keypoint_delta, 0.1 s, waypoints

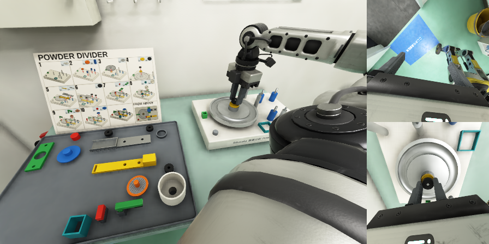R 200 301 466, 0 100 0, 39 0 -92, 28. L -428 226 -287, 0 100 0, 68 0 73, 110. Base. Head -47 42. Camera 423, 0 67 74, 100 0 0

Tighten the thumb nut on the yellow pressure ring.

R499500500535499490466500513 L499500499502499500502500500 B500500500 E501500
